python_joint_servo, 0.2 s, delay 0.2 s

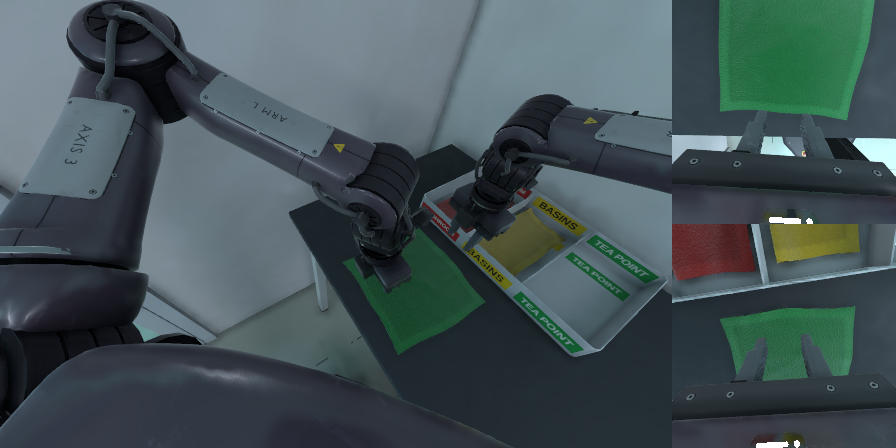R joints 111 28 -118 91 -72 17 16, 527 -148 934, 1 0 -100, -71 -71 0, 40. L joints 110 21 -108 122 -66 2 145, 374 6 934, 12 -12 -99, -71 -71 0, 40. Torso joints 705. Base. Camera 127 23 1409, 58 19 -79, 31 -95 0
right.servo_j([1.933, 0.489, -2.058, 1.581, -1.254, 0.304, 0.277])
right.gripper.move(0.040)
left.servo_j([1.927, 0.363, -1.880, 2.128, -1.147, 0.042, 2.539])
left.gripper.move(0.040)
torso.move(0.705)
base.move(0.000, 0.000, 0.000)

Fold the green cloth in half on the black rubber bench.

right.servo_j([1.817, 0.493, -2.096, 1.551, -1.161, 0.220, 0.260])
left.servo_j([1.805, 0.303, -1.977, 2.076, -1.073, -0.107, 2.514])
